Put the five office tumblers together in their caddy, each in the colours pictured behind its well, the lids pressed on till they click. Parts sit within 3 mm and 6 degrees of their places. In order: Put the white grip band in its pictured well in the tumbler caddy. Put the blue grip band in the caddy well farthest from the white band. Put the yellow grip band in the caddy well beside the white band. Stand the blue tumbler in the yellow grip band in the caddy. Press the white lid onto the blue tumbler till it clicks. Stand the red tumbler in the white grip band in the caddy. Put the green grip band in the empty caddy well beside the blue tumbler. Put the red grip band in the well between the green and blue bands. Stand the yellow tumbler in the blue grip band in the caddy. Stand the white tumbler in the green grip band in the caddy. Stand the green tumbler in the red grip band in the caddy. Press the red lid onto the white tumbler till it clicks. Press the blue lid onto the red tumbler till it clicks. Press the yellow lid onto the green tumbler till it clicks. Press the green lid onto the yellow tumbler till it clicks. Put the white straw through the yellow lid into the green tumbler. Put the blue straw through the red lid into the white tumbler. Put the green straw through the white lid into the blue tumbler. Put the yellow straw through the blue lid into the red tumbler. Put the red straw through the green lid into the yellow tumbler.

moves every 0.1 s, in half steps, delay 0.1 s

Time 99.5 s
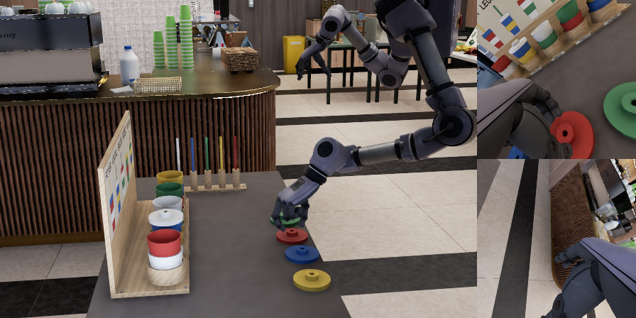C518 R571588772523595521414510550096t515488623i526605624m505606625r484606622l460602603e644587767 L533664596500600500597500526038t515480625i523427625m505427625r489460566l473462560e630591576

L500516500t500489500i499510500m500510500
Lt500498499i500505500m500502500
Lt500494498m500502499r500500499l500500499
Lt501488497i500503499m500504498r500500497l500500497
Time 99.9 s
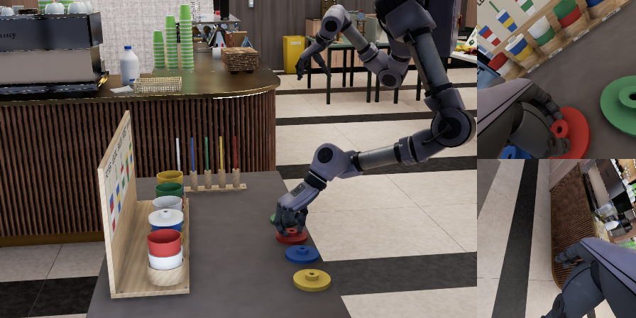C518 R571588772523595521414510550096t515488623i526605624m505606625r484606622l460602603e644587767 L533666596500600500597500526027t515475624i522433626m505432625r489460566l473462559e630591577

Lt502485496i500505498m500506497
L500498500r500500497l500500497
Lt501486497i499507498m500508498r500500497l500500498
Li499508498r500500497l500500498
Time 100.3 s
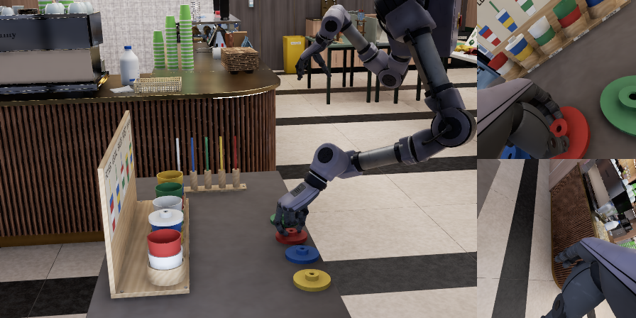C518 R571588772523595521414510550096t515488623i526605624m505606625r484606622l460602603e644587767 L533665596500600500597500526024t515472624i522433625m505433625r489460562l473462556e630591577

Lr500500497l500500498
Lt501486496r500499497l500499498
L498498499
L494488498r500499498l500499498
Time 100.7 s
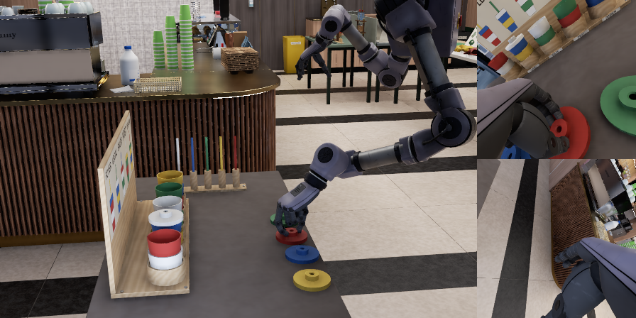C518 R571588772523595521414510550096t515488623i526605624m505606625r484606622l460602603e644587767 L533665596500600500597500526024t515473624i522433625m505433625r488459558l473462553e630591577

L487476498
L462470495t502486496r500499498l500499498
L434468492
L414462493
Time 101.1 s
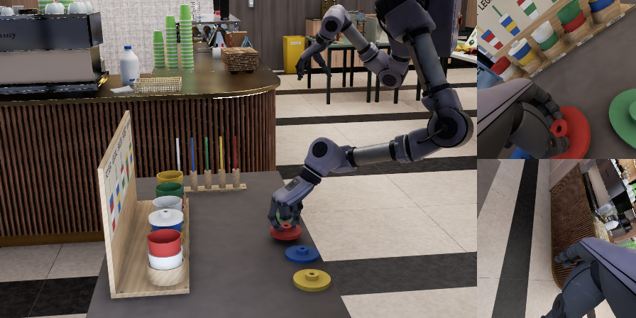C518 R571588772523595521414510550096t515488623i526605624m505606625r484606622l460602603e644587767 L525659595500600500597500526024t515473624i522433625m505433625r488458556l472460551e623592573

L409456494
L410452499
L412450503
L413446509
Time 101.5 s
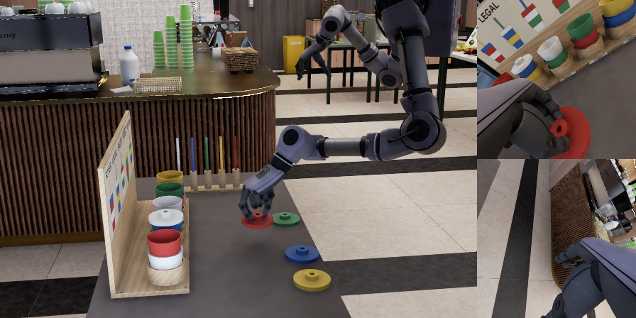C518 R571588772523595521414510550096t515488623i526605624m505606625r484606622l460602603e644587767 L505649595500600500597500526024t515473624i522433625m505433625r488458556l472460551e605593571

L413442512
L416442511
L415446513
L411452511
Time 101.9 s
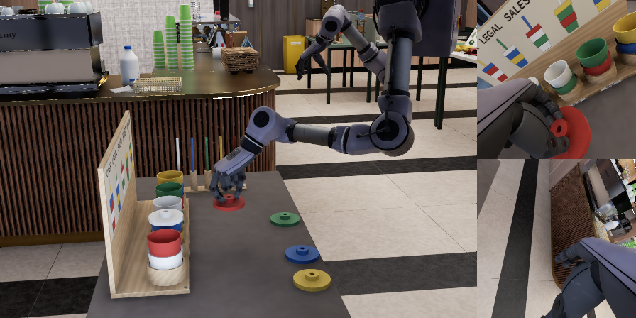C518 R571588772523595521414510550096t515488623i526605624m505606625r484606622l460602603e644587767 L486637597500600500597500526024t515473624i522433625m505433625r488458556l472460551e587594575

L408456508
L404468503
L402482499
L402492496
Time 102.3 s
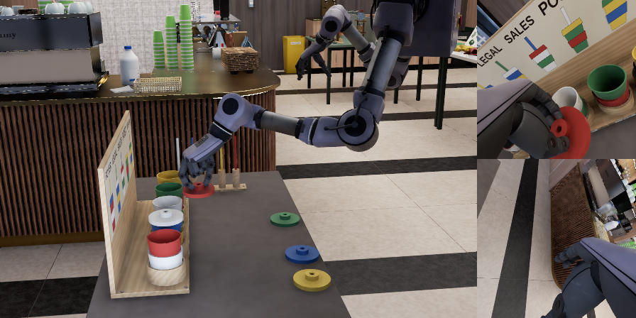C518 R571588772523595521414510550096t515488623i526605624m505606625r484606622l460602603e644587767 L465630598501600500597499526024t515473624i522433625m505433625r488458556l472460551e567592585

L409500494
L433506494
L458508497
L481508499
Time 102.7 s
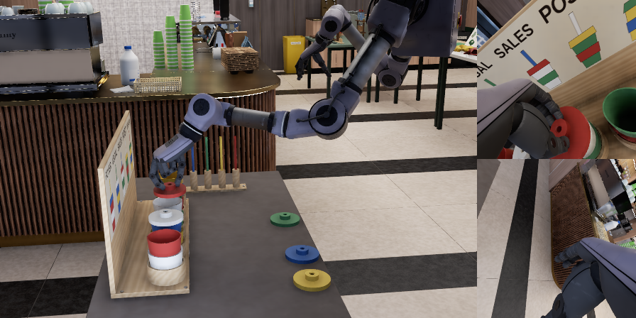C518 R571588772523595521414510550096t515488623i526605624m505606625r484606622l460602603e644587767 L449630597501600500597499526024t515473624i522433625m505433625r488458556l472460551e554587594

hold
hold
L501500498
hold
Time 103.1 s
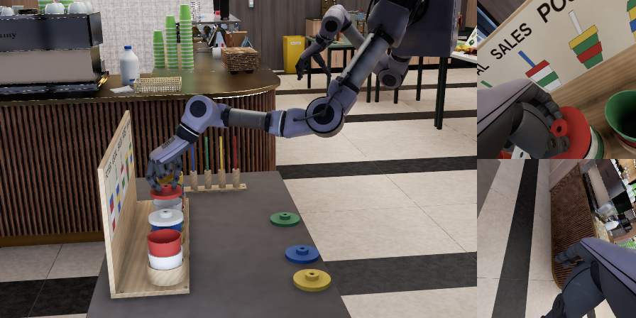C518 R571588772523595521414510550096t515488623i526605624m505606625r484606622l460602603e644587767 L449631597500600500597500526024t515473624i522433625m505433625r488458556l472460551e554587594

L497508498499500494500
L494514498498500489500
L492516501499502487500
L494516501498502489500
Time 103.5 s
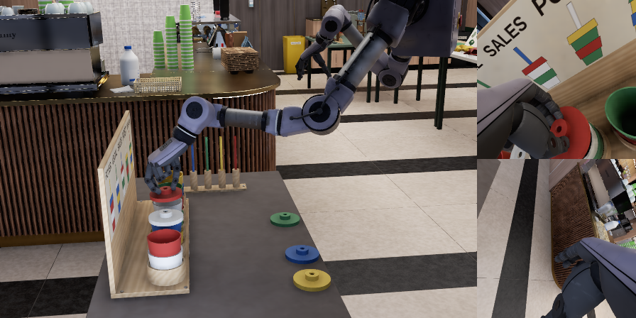C518 R571588772523595521414510550096t515488623i526605624m505606625r484606622l460602603e644587767 L448633597507600499597493525024t515473624i522433625m505433625r488458556l472460551e550585597

L497514500499500492500
L500512500
L504508501
L509504501499500502500
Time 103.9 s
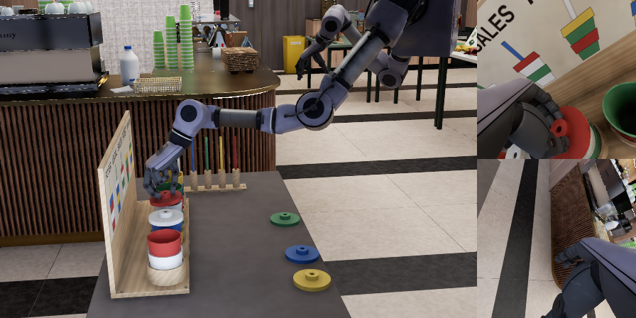C518 R571588772523595521414510550096t515488623i526605624m505606625r484606622l460602603e644587767 L448636597511599499596490525024t515473624i522433625m505433625r488458556l472460551e548584599

L507504500500500507500
L506506499502500511500
L504506498502500514500
L504506498502500514500m500508497r500499500l500499500
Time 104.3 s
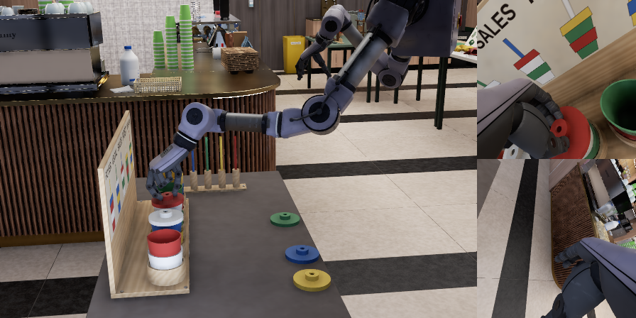C518 R571588772523595521414511550096t515488623i526605624m505606625r484606622l460602603e644587767 L449637597503600499597497525024t515473624i522433625m505433625r488458556l472460551e553587597

L504512501
L504518501
L509524501
L514532500
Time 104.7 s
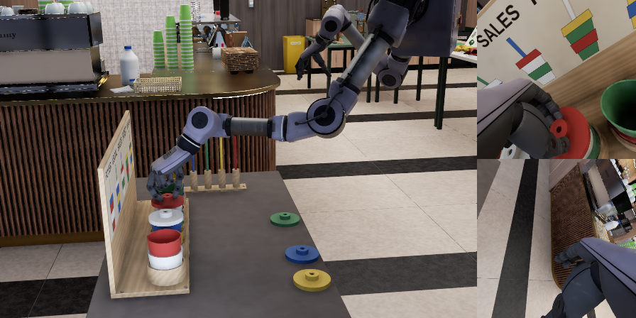C518 R571588772523595521414510550096t515488623i526605624m505606625r484606622l460602603e644587767 L449638597499600500597501525024t515473624i522434625m505434625r488457556l472460551e555588596

L516532502
hold
hold
L510520500
L503510500t501489498i500505499m500505499
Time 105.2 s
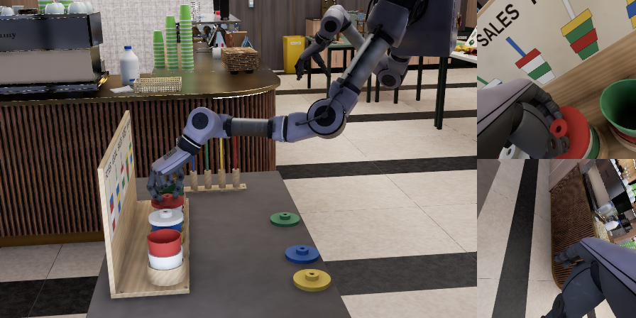C518 R571588772523595520414510550096t515488623i526605624m505606625r484606622l460602603e644587767 L449638597499600500597501525024t515473624i522434625m505434625r488457556l472460551e555589596

L501504498t500496500i500502500m500502500
L500500500t500500499i500499500m500499500
L500500500t500500499
L500498500t500500499i500499500m500499500
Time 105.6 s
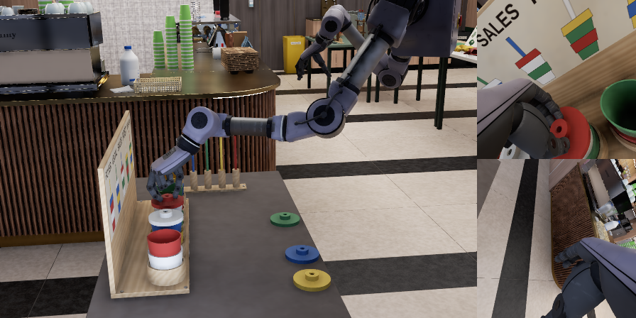C518 R571588772523595521414510550096t515488623i526605624m505606625r484606622l460602603e644587767 L449638597500600500597500525027t515475624i522433625m505433625r488457556l472460551e554588596

L503486500t500501500i500499500m500499500
L508474496t500503500i500497500m500497500
L530472489500496500500t500507501i501493500m500493500r500501503l500501502
L556480483500492500500t500506501m500493500r500502506l501502505
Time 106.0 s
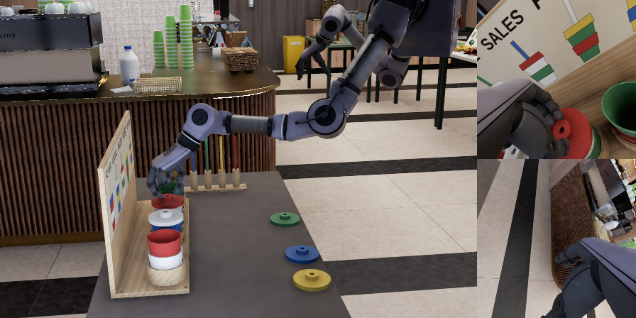C518 R571588772523595521414510550096t515488623i526605624m505606625r484606622l460602603e644587767 L450634596500600500597500526031t515477624i523430625m505430625r488457556l472460551e557589592

L582494475500490500500r500503507l501502506
L595506470500490500500r500502506l500502505
L600516466501490498500i500499500r500501504l500501503
L600522466501488498500l500500502
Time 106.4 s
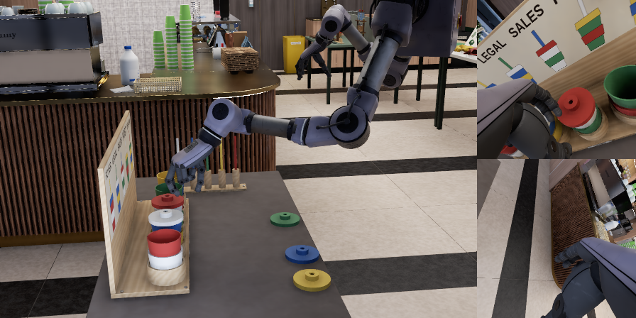C518 R571588772523595520414511550096t515488623i526605624m505606625r484606622l460602603e644587767 L469633590499600499594501533042t515482624i523425625m505424625r489460564l473462558e575591576

L599526468501488498500
L599526468501490498500r500500501l500500501
L598526466500490500500
L600526466500488500500
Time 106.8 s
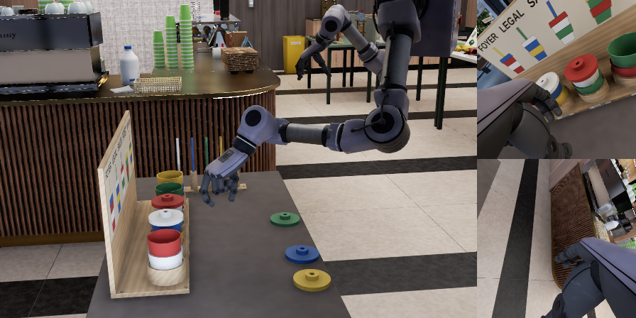C518 R571588772523595520414511550096t515488623i526605624m505606625r484606622l460602603e644587767 L491638583499600500591501541042t515482624i523424625m505424625r489460566l473462559e593586561

L598528469501488498500
L595528470501490498500
L595530470500490500500
L600532470500488500500
